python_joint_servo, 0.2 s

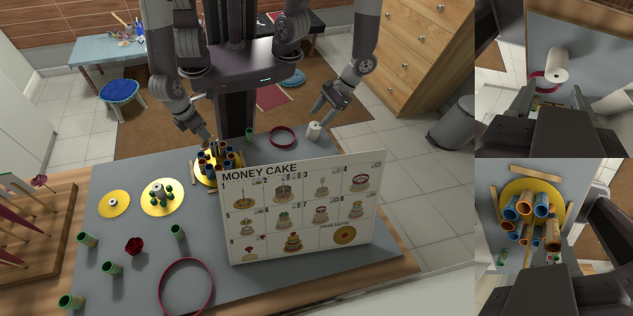R joints 14 7 33 107 21 46 37, 352 -203 166, -12 30 -95, -93 -38 -1, 26. L joints 27 11 38 111 41 38 30, 335 226 118, 3 -43 -90, 100 6 1, 62. Torso joints 667. Base. Camera 885 -193 725, -58 11 -81, 22 97 -3
right.servo_j([0.249, 0.131, 0.573, 1.860, 0.368, 0.804, 0.644])
right.gripper.move(0.026)
left.servo_j([0.465, 0.196, 0.668, 1.930, 0.715, 0.659, 0.522])
left.gripper.move(0.062)
torso.move(0.667)
base.move(0.000, 0.000, 0.000)

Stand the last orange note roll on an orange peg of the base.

right.servo_j([0.256, 0.130, 0.588, 1.872, 0.384, 0.765, 0.671])
right.gripper.move(0.024)
left.servo_j([0.457, 0.216, 0.686, 1.913, 0.739, 0.641, 0.501])
base.move(0.000, 0.000, -0.001)
